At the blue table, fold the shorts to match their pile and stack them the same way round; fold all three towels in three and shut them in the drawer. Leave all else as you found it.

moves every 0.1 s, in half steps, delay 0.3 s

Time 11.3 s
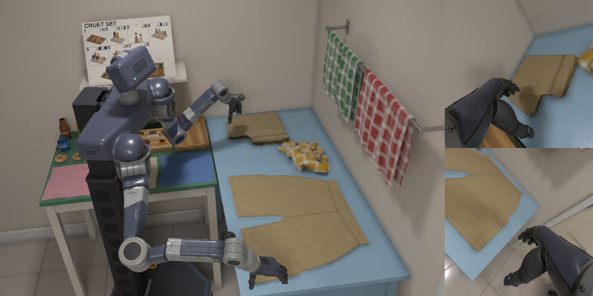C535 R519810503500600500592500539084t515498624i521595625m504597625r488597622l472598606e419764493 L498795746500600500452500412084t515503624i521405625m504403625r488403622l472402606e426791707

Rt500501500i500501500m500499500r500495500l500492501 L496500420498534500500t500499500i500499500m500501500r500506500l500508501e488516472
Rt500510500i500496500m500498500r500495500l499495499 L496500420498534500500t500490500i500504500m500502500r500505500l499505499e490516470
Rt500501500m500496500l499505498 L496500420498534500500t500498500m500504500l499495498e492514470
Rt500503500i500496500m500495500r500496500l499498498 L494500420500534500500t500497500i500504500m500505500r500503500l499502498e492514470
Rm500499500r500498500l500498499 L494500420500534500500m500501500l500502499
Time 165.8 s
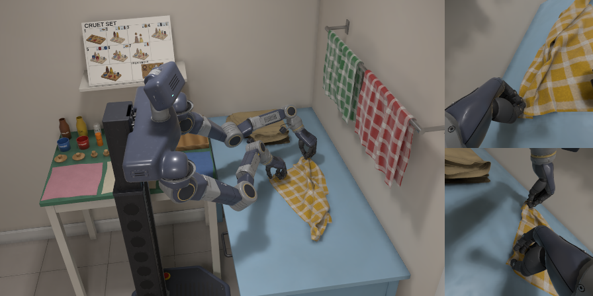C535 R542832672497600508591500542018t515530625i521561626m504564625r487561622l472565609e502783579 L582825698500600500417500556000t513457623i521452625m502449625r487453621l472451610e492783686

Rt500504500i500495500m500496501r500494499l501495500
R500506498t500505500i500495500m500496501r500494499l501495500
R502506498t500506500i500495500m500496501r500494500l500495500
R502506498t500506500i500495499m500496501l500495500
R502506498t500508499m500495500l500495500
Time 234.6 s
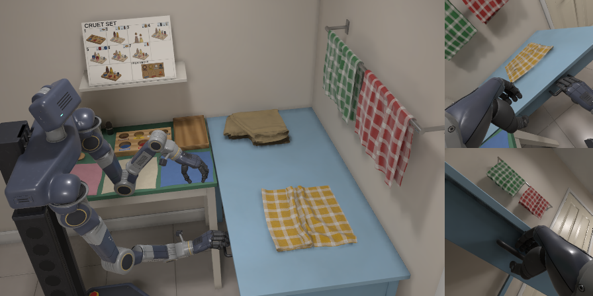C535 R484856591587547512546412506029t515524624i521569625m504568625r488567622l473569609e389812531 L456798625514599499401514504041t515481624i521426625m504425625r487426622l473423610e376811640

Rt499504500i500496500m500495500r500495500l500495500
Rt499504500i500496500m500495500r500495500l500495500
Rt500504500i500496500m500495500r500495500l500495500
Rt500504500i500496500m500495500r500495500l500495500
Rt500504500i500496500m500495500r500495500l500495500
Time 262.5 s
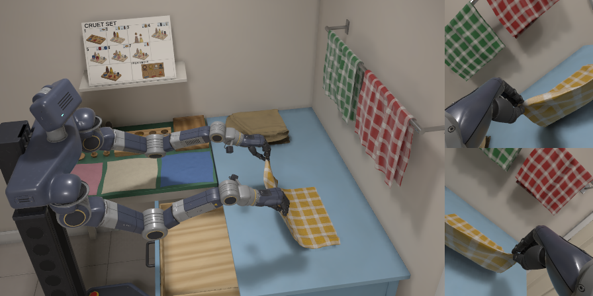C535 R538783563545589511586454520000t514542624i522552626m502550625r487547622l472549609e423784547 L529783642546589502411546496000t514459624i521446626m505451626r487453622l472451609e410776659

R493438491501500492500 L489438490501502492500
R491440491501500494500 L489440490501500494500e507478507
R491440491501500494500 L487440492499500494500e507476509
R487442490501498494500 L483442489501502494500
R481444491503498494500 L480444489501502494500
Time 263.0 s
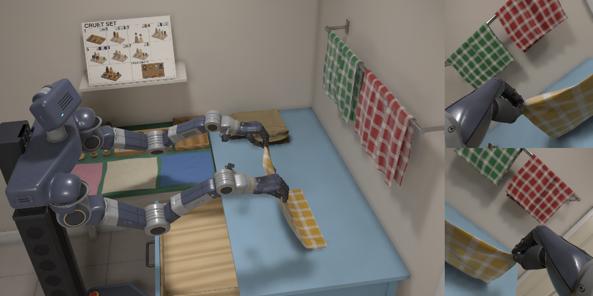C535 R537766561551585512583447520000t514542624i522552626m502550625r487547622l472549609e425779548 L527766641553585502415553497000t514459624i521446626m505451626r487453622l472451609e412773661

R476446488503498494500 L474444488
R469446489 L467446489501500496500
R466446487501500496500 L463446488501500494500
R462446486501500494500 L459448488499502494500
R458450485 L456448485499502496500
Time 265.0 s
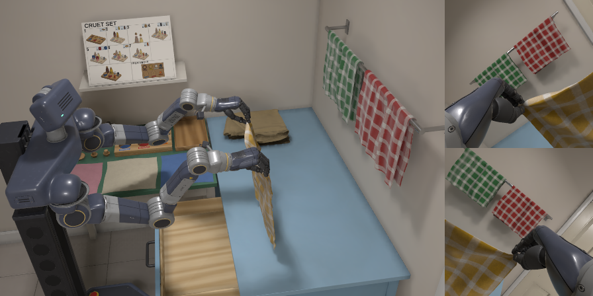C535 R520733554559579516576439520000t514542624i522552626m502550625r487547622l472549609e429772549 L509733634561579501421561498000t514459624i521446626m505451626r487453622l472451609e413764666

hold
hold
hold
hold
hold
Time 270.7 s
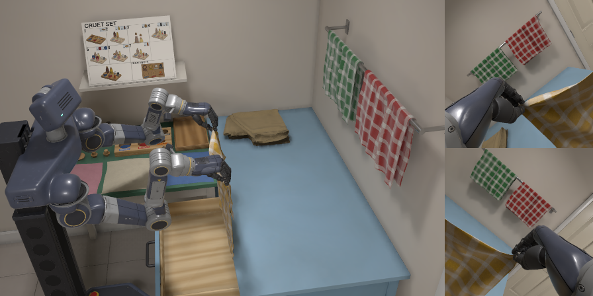C535 R486738550546588513584452526000t514542624i522552626m502550625r487547622l472549609e426777551 L475738629548588499412548501000t514459624i521446626m505451626r487453622l472451609e407767672

R485534496496498510500 L485536496500502510500
R486538496496498510500 L486538496500502510500
R488540498496498510500 L488540496500502510500
R490542498496498510500e479524503 L490542496500502510500
R492544499496498510500 L492544499500502510500
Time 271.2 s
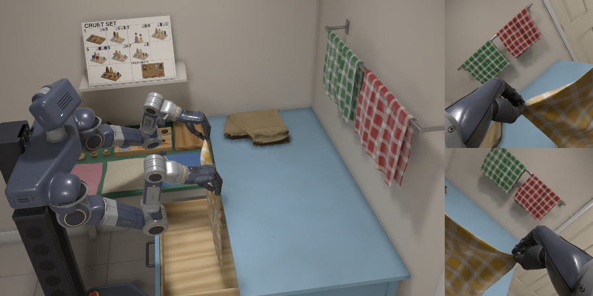C535 R479747548537592512588461529000t514543624i522552626m502550625r487547622l472549609e423782550 L468748627539592498408539503000t514459624i521446626m505451626r487453622l472451609e404773672

R492548499496498510500 L492548499500502510500e480524501
R494552497499498508500 L494550497500502510500e478526501
R496550497499498508500 L496550497501502508500e478528497
R496540497497500508500 L496540497501502506500
R498528500 L498528500501502504500
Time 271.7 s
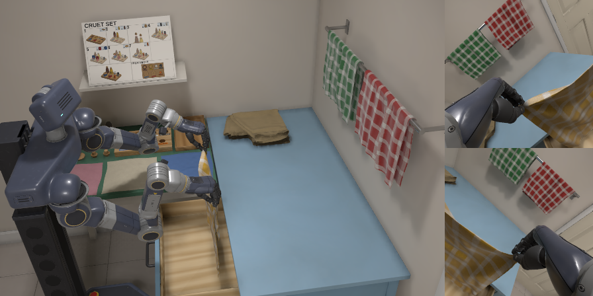C535 R476760548528596509590471532000t514543624i523552626m502550625r487547622l472549609e417789549 L465760627530595498405530505000t514459624i521446626m505451627r487453622l472451609e399779671

R498514500500500502500 L498514500
hold
L498498498500500500500
hold
hold
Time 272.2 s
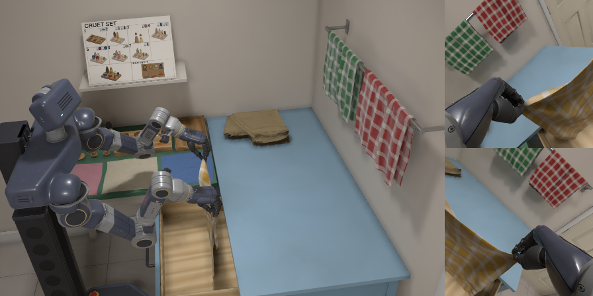C535 R476770548523597508591476533000t514543624i523552626m502550625r487547622l472549609e412795548 L465770627524597498403524507000t514459624i521446626m505451627r487453622l472451609e395785670

hold
hold
hold
hold
hold
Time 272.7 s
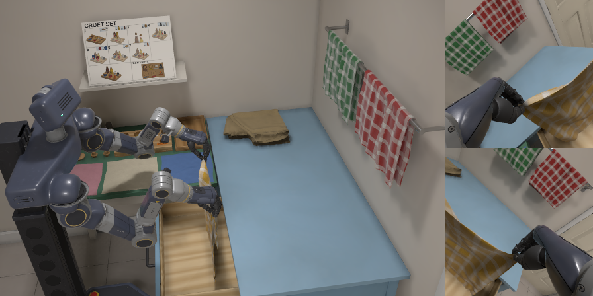C535 R476770548523597508591476533000t514543624i523552626m502550625r487547622l472549609e412795548 L465770627524597498403524507000t514459624i521446626m505451627r487453622l472451609e395785670

hold
hold
hold
hold
hold
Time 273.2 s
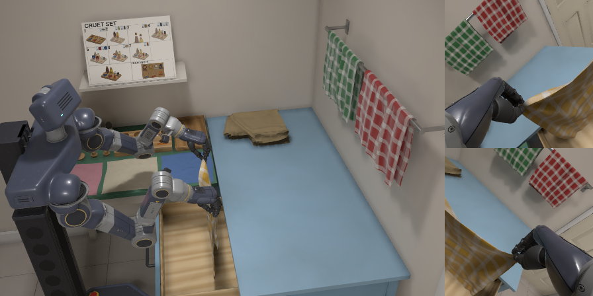C535 R476770548523597508591476533000t514543624i523552626m502550625r487547622l472549609e412795548 L465770627524597498403524507000t514459624i521446626m505451627r487453622l472451609e395785670

hold
hold
hold
hold
hold
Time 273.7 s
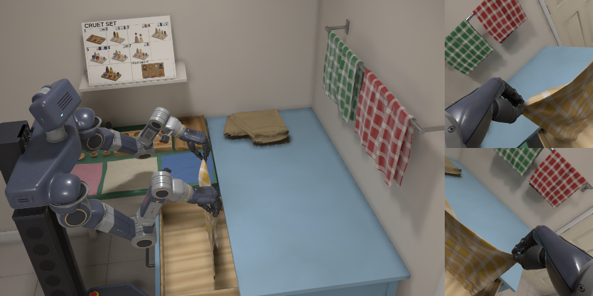C535 R476770548523597508591476533000t514543624i523552626m502550625r487547622l472549609e412795548 L465770627524597498403524507000t514459624i521446626m505451627r487453622l472451609e395785670

hold
hold
hold
hold
hold
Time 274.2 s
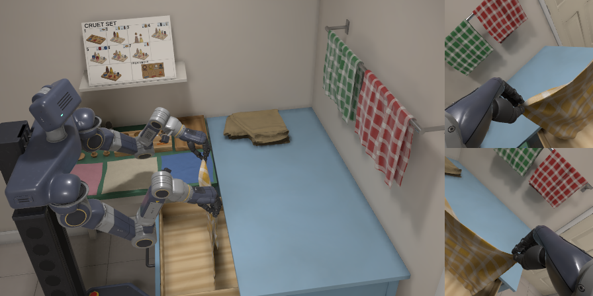C535 R476770548523597508591476533000t514543624i523552626m502550625r487547622l472549609e412795548 L465770627524597498403524507000t514459624i521446626m505451627r487453622l472451609e395785670

hold
hold
hold
hold
hold
hold
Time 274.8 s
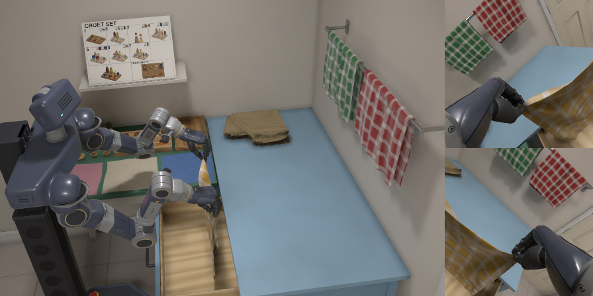C535 R476770548523597508591476533000t514543624i523552626m502550625r487547622l472549609e412795548 L465770627524597498403524507000t514459624i521446626m505451627r487453622l472451609e395785670

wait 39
R504498501 L504498501
R510498502 L510498502
R514500500 L512498502
R514502500 L514500502
R510502500 L510502500
R506504499 L504506499
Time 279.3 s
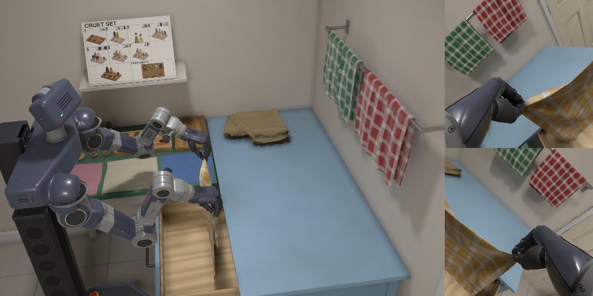C535 R477770548523597508591476533000t514543624i523552626m502550625r487547622l472549609e413794548 L467770627524597498403524507000t514459624i521446626m505451627r487453622l472451609e395784670

R496510499 L496510497
R486514498500500502500 L488512498500500502500
R478516497498498502500 L478516497499500504500
R472520496497498504500 L470520495501502504500
R464524494499498506500 L466524495501502504500
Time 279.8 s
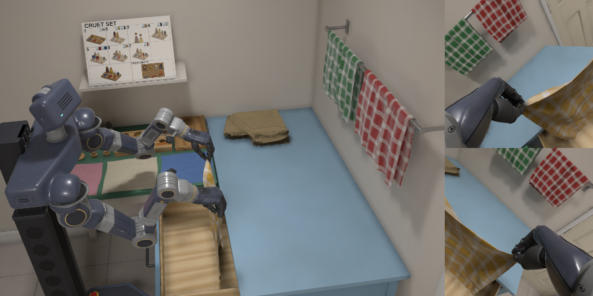C535 R479772549522597508591476533000t514543624i523552626m502550625r487547622l472549609e412795547 L469772627524597498403524507000t514459624i521446626m505451627r487453622l472451609e395785670

R460528494499498506500 L463528492501502506500
R461532492497498506500 L459530492501502508500
R459534492497498508500 L459532494501504508500
R457538493497498508500 L459538494501504508500e464526496
R459540494497496508500 L457542493501502508500
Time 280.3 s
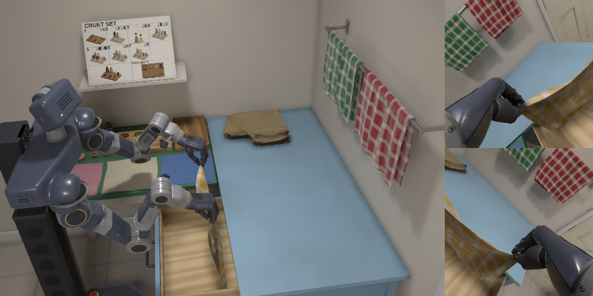C535 R471778548519598507592480535000t514543624i523552626m502550625r487547622l472549609e406800545 L461778626520598498402520508000t514459624i521446626m505451627r487453622l472451609e390790669

R459542494497496508500 L457542493501502508500
R459542494497498508500 L459540492501502508500
R457542493499498506500 L459542492501504506500
R457542493499496506500t506536480 L459542494501504506500
R459542494497496508500 L457542493501502508500
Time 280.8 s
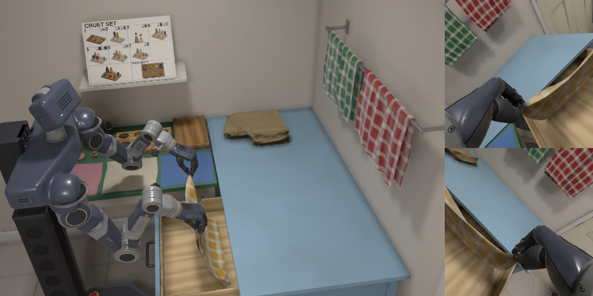C535 R460789546512599504592487538000t514543624i523552626m501550625r487547622l472549609e395807541 L449789625513599499401513511000t514458624i521446626m505450627r487453622l472451609e379798666

R459542494497498508500 L457542493501502508500
R459542494497498508500 L459542494501504508500e443528461
R459542492497496508500 L459544494503504509500e441526450
R459540494497496506500 L459542494503502509500e440528432
R460538494497498506500 L460540494501502506500e440528402
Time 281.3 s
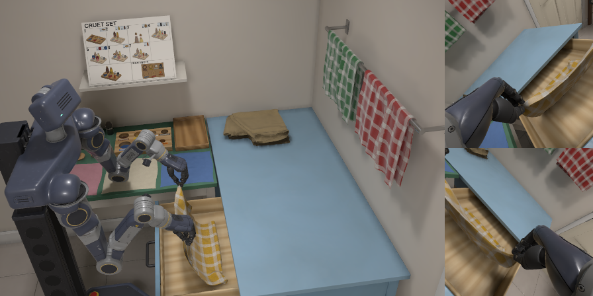C535 R448801544505600502591494540000t514543624i523552626m501550626r487547622l472549609e379814533 L438801623506600499401506514000t514458624i521446626m505450627r487453622l472451609e365808657

R468530495 L468532495501502506500e454522357
R478524497499498504500 L479518495501502504500e479508337
R482520497499498504500 L483516493e487492362
R482520497497500504500 L483518495502502502500
R480518497 L478520497501502504500
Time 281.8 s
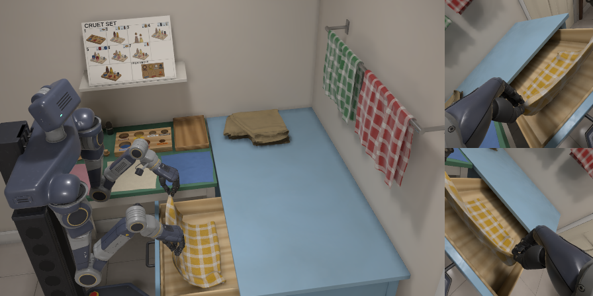C535 R437812543500600500590500543000t514544624i523552626m501550626r487547622l472549609e361815522 L427813622499600500401499516000t514458624i521446626m505450627r487453622l472451609e348815622

R482512499500498502500 L480516499501502504500
hold
R498500500
hold
hold
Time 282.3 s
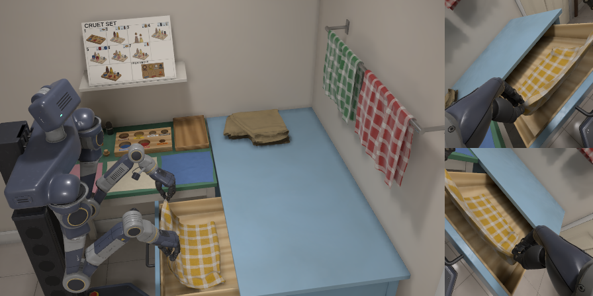C535 R433817542497600499590503544000t514544624i523552626m501551626r487547622l472549609e356815517 L423817621497600501402497518000t514458624i521446626m505450627r487453622l472451609e344812605

hold
hold
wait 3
R506490501500502498500 L506488503498498498500
R512480502501502496500 L514478504499498496500
R515476504 L519476505499498494500
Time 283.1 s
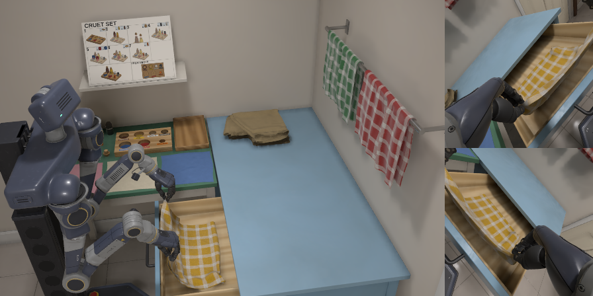C535 R433817542497600499590504544000t514544624i523552626m501551626r487547622l472549609e356815517 L423817621496600501402496518000t514458624i521446626m505450627r487453622l472451609e344812605

R517476505501502496500 L515480504
R516476502501502496500 L512480504e518502667
R518470501503502496500 L515474504501498496500e532482671
R526464504503502494500 L526462504499498494500
R530462503503502494500 L532460503497498493500
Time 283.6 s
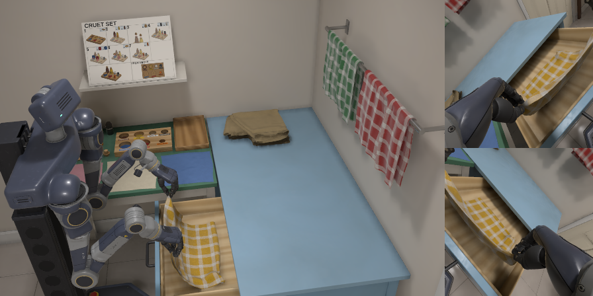C535 R438812543500600500591501542000t514544624i523552626m501551626r487547622l472549609e362815522 L427812622499600500401499516000t514458624i521446626m505450627r487453622l472451609e348815623

R530462503501502494500 L532460503497498493500
R528462502501502494500 L530460505499498492500
R528462504503502494500 L528460504499498492500
R530462505503502494500 L528462504499498494500
R530462503503502492500e547482534 L530462505499498494500
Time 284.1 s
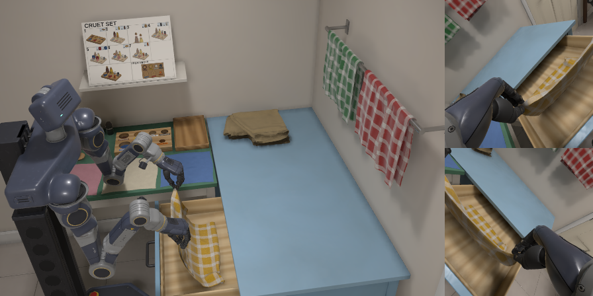C535 R445802544504600502591495541000t514544624i523552626m501550626r487547622l472549609e375815531 L435802623505600499401505515000t514458624i521446626m505450627r487453622l472451609e361809656

R530462503503502492500e546480531 L530462505499498494500
R530462505503502494500e545478525 L530462503499498494500
R530462505503502494500 L530462503499498492500
R530462503501502494500 L532462505499498492500
R532464503501502494500 L532464505499498494500
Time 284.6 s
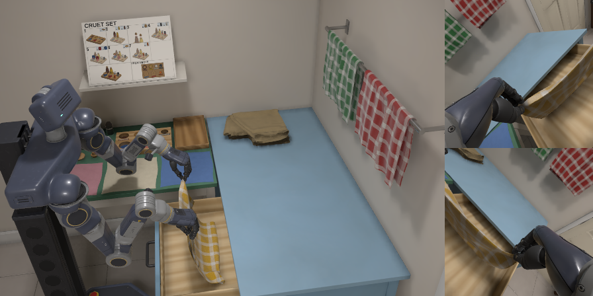C535 R454792545510599504591489539000t514544624i523552626m501550626r487547622l472549609e389810539 L444792624510599499401510513000t514458624i521446626m505450627r487453622l472451609e374802664

R534464503503504494500 L534464505499496494500
R534464503503504494500 L534464503499496494500
R534464503503502492500 L532464503499498494500
R532464505503502492500 L532464505501498492500e528470513
R532464505501502494500 L532464505501498492500
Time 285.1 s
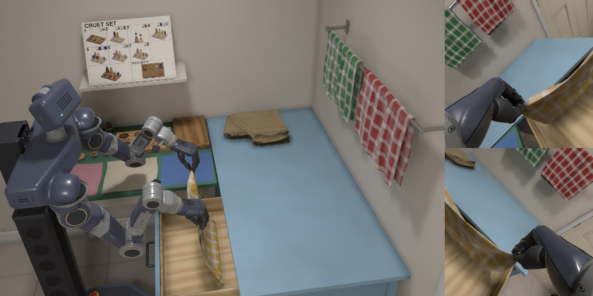C535 R465781547515599506592483536000t514544624i523552626m501550626r487547622l472549609e403802545 L455781625517599498402517510000t514458624i521446626m505451627r487453622l472451609e386793668

R530462503501502494500 L530462503499498494500
R528462502503504494500 L528462502499498494500
R524460502503504494500 L524460504499498494500
R522458501503502492500 L522458503499498494500
R520456503503500492500 L520456503499498492500
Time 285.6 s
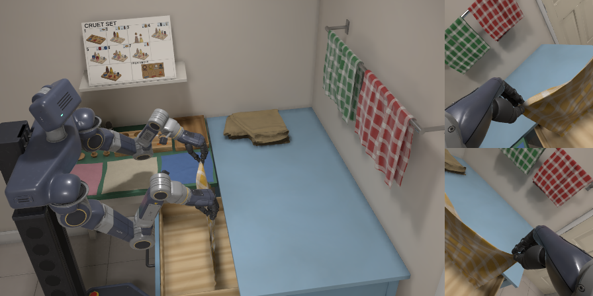C535 R474772548521598507591478534000t514544624i523552626m501550626r487547622l472549609e410796547 L463772627522598498403522508000t514458624i521446626m505451626r487453622l472451609e393786670

R518456503503500492500 L518454501501500492500
R512462500 L512462500501500494500
R508472499501500496500 L508472501
R502482498 L504484501499500496500
hold
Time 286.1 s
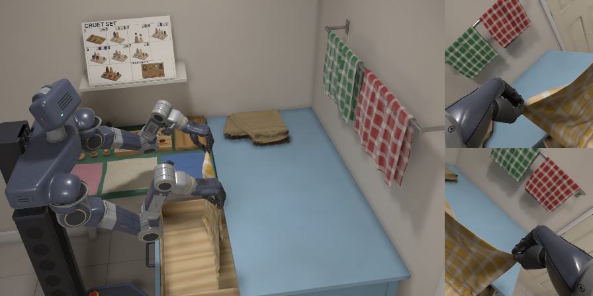C535 R481760549526596510590472532000t514544624i523552626m501550626r487547622l472549609e419787549 L470760628528596498404528507000t514458624i521446626m505451626r487453622l472451609e401777671

R498498500 L496496499
hold
L498498498
hold
L498500498
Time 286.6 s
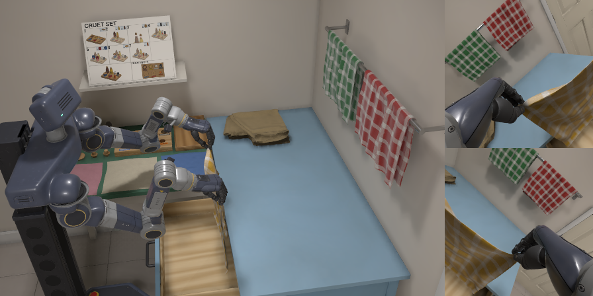C535 R481757549527596510590471533000t514544624i523552626m501550626r487547622l472549609e420786549 L471757628530595497405530507000t514458624i521446626m505451626r487453622l472451609e401777671

hold
L498500498502500500500
hold
L498498500
hold
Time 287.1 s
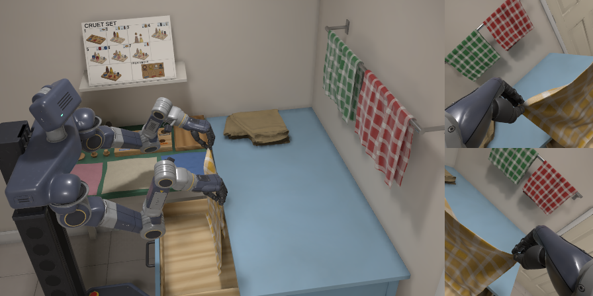C535 R481758549527596510590471533000t514544624i523552626m501550626r487547622l472549609e420786549 L471758628530595498405530507000t514458624i521446626m505451626r487453622l472451609e401777671

L498498500
hold
hold
hold
hold
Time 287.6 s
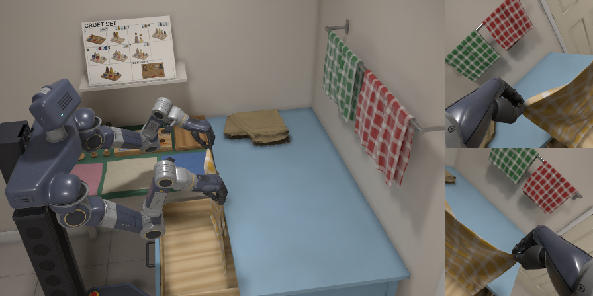C535 R481758549527596510590471533000t514544624i523552626m501550626r487547622l472549609e420786549 L471758628530596498405530507000t514458624i521446626m505451626r487453622l472451609e402777671

hold
hold
hold
hold
hold
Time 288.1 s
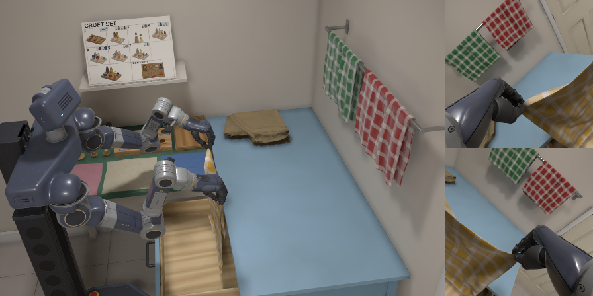C535 R481758549527596510590471533000t514544624i523552626m501550626r487547622l472549609e420786549 L471758628530596498405530507000t514458624i521446626m505451626r487453622l472451609e402777671

hold
hold
hold
hold
hold
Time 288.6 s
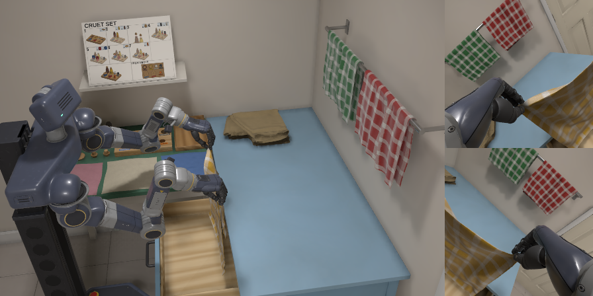C535 R481758549527596510590471533000t514544624i523552626m501550626r487547622l472549609e420786549 L471758628530596498405530507000t514458624i521446626m505451626r487453622l472451609e402777671

hold
hold
hold
hold
hold
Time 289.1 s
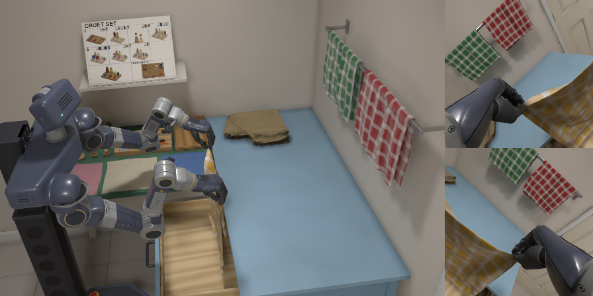C535 R481758549527596510590471533000t514544624i523552626m501550626r487547622l472549609e420786549 L471758628530596498405530507000t514458624i521446626m505451626r487453622l472451609e402777671

hold
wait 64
R498482498503500496500 L498482500498498498500
R498462498503502492500 L498462500499498494500e511476508
R498446498504504490500 L498446498500498490500
R498438500504504486500 L498438498500498486500
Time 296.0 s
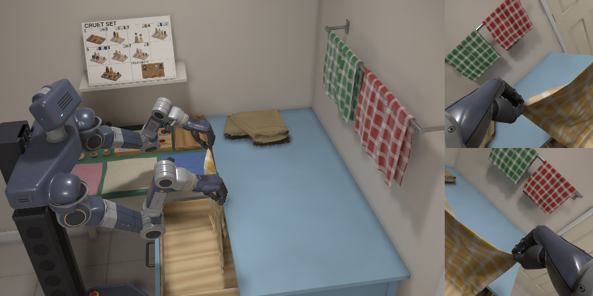C535 R481757549528596510590471533000t514544624i523552626m501550626r487547622l472549609e421785549 L471757628530595498405530507000t514458624i521446626m505451626r487453622l472451609e402776671

R500436498504502486500e519464511 L500436498500498486500
R504440499504502486500 L502440498500496486500
R510446502506504487500 L508444499499496484500
R516448500506504485500 L516448502499498484500
R530450503504502485500 L530450505500498486500
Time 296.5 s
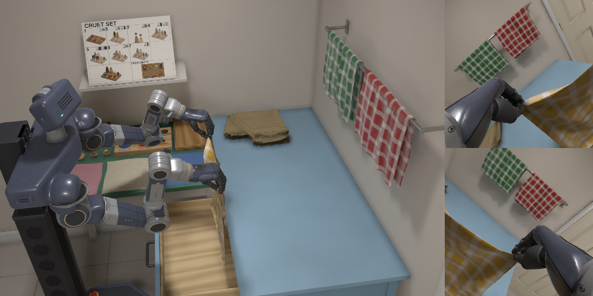C535 R482742549538592512587460529000t514544624i523552626m501550626r487547622l472549609e426776551 L472742628540592498408540504000t514458624i521446626m505451626r487453622l472451609e407767672

R542452505504502486500 L544452505500496486500
R552458506504504486500 L552458506500496484500
R556466507504504485500 L556466507500498484500e509486493
R553480508504502485500 L556478507500498486500e505496497
R551490508504502486500 L553490508500498486500
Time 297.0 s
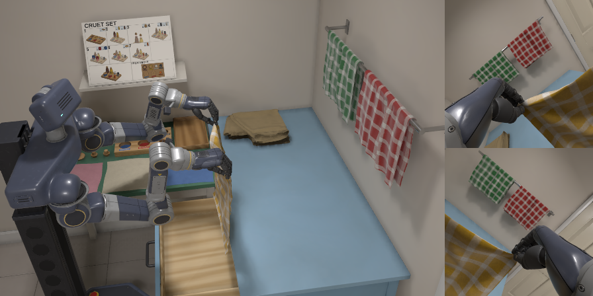C535 R490729550549586515582449525000t514544624i523552626m501550626r487547622l472549609e429770552 L479729629551586499414551502000t514458624i521446626m505451626r487453622l472451609e410762671

R554496506504504486500 L553496508500496486500
R556498507504504486500 L556498507500496486500
R558500507504502486500 L556498507500498486500
R558498507504502486500 L558498507500498486500
R560498507504502486500 L560498507500498486500
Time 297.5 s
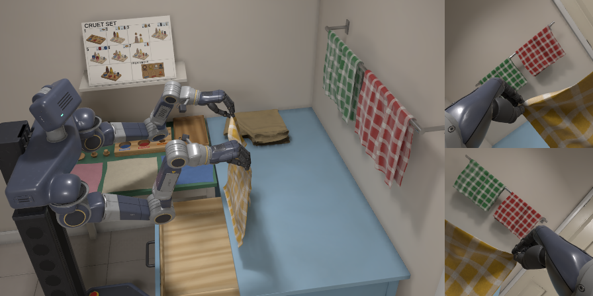C535 R506724552559579516576438521000t514544624i523552626m501550626r487547622l472549609e430769551 L496724631562579501421562500000t514458624i521446626m505451626r487453622l472451609e412761669

R560498507504502486500e502496500 L560498507500498486500
R560500507502504486500 L559500509500498486500
R559500509502504486500 L560500507500498486500e510496485
R562498508504502486500 L562498508500496486500
R560498507504502486500 L560498507500498486500
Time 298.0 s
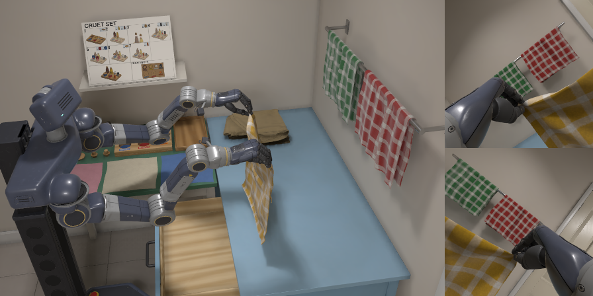C535 R524723555568571518569429517000t514544624i523552626m501550626r487547622l472549609e430769550 L513723634571571502429571498000t514458623i521446626m505451626r487453622l472451609e414762664

R558500507504502486500 L558500507500498488500
R558500507504502486500 L557500509502498488500
R558504507502502486500 L558504507502498486500
R557508509502502488500 L558506507500498486500
R557510509504502488500 L557508509500498486500
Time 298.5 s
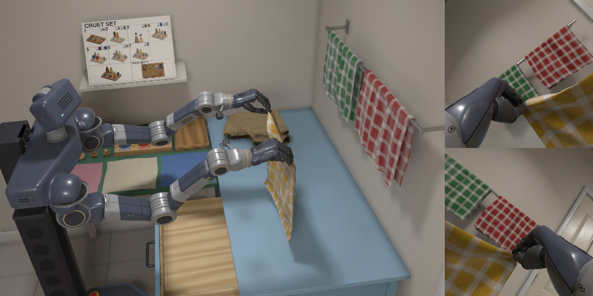C535 R542723557576562518560422514000t514544624i523552626m501550626r487547622l472549609e432766548 L531724636578562503438578497000t514458623i521446626m505451626r487453622l472451609e418760659

R555510509504502486500 L555510509500498486500
R542508505502502488500 L542510505502498490500
R526506502 L526506502501498492500
R510508500501500496500 L512506504
R500510502 L500510500
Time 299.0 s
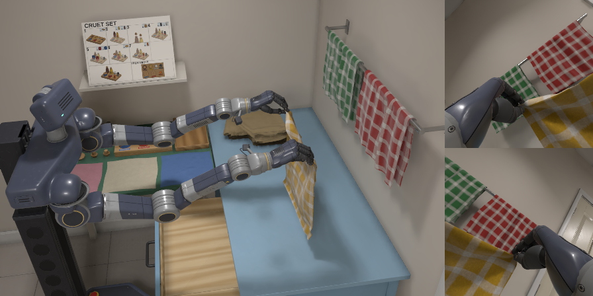C535 R560726560584552518551415511000t514544624i523552626m501550626r487547622l472549609e437759542 L550726639585552505448585497000t514458623i521446626m505451626r487453622l472451609e423755649

R492518501500500500500 L490516500500500502500
R486520498499500504500 L486522498499500504500
R478526497499500506500 L480526499499500504500
R470528497499500506500 L472528496499500506500
R464532496499500508500 L464532494498500510500e484528522
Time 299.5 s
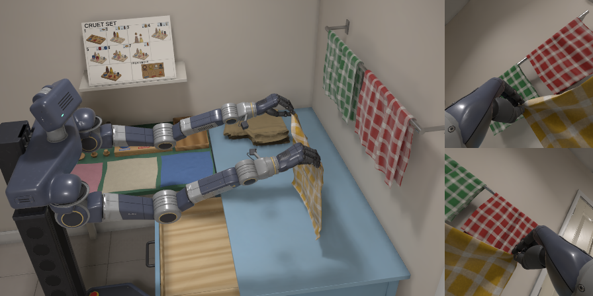C535 R563729560585550518549413511000t514544624i523551626m501550626r487547622l472549609e437759541 L552729639586550506450586497000t514458623i521446626m505451626r487453622l472451609e423757647

R460532494498500510500 L459534494500500510500
R455536493498500512500 L455536493500502512500
R451538492496498514500 L451538492498502514500
R449540492496498514500e476536510 L449540492498502514500
R449542492498498514500 L449542492500502514500
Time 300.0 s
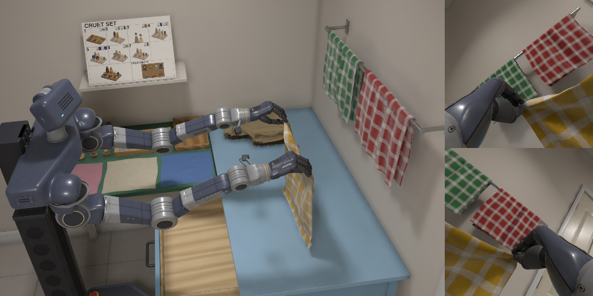C535 R555738559581556517555417511000t514544624i523552626m501550626r487547622l472549609e432770544 L545738638582556506444583496000t514458623i521446626m505451626r487453622l472451609e419766652

R449542492498498514500 L449542492500502514500
R449542492496498514500 L449542492500502514500
R449544490496498514500 L449542492500502514500
R447544492498498514500 L447544492498502514500e474526514
R447544492498498514500 L447544492498502514500
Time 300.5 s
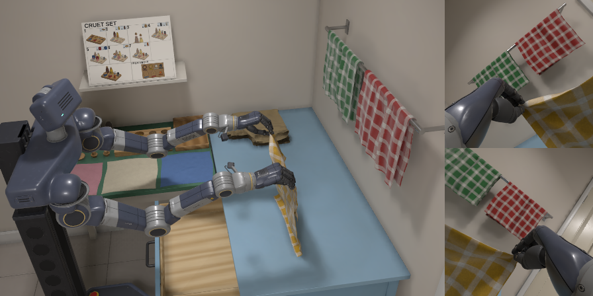C535 R541750557573566517565425515000t514544624i523552626m501551626r487547622l472549609e425781546 L531750636575567504434575497000t514458623i521446626m505451626r487453622l472451609e412776657

R447544492496498514500 L447544492500502514500
R447544492496498515500 L447544490500502514500
R447542492496500515500 L447542492500500514500
R447542492496500514500 L447540492500502514500
R449542492498498514500 L449542492500502514500
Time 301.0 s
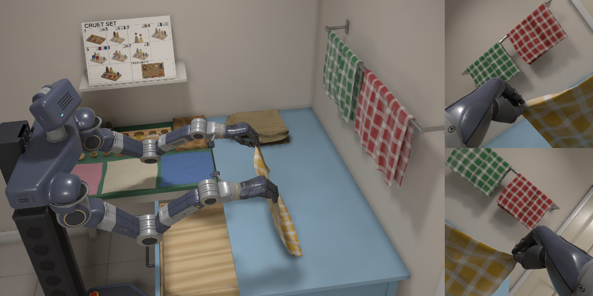C535 R527763555564575516573434518000t514544624i523552626m501551626r487547622l472549609e417791546 L516763634565576502425566497000t514458623i521446626m505451626r487453622l472451609e403785660

R449542492498496514500 L449542492500502514500
R449542492496498514500 L449542492500502514500
R453544493496498514500 L453544491500502516500e473518502
R459546494496498514500 L459546492500502516500e475516502
R462550494496500514500 L462550494500502514500e474518496
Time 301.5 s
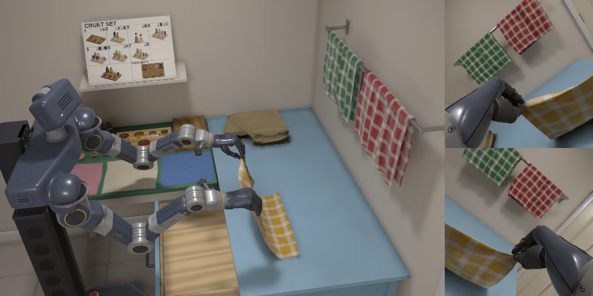C535 R511777553552584514582446521000t514544624i523552626m501551626r487547622l472549609e406801543 L500777632554584501416554498000t514458623i521446626m505451627r487453622l472451609e392795660

R466554495496500514500 L466554495500502514500e473520492
R470556495498498514500 L470556495500502514500e475520492
R472560496498496514500 L473560494500502514500e475518490
R476564496496498514500 L474562496500500514500e476518488
R478564497496500514500 L478564497500500514500
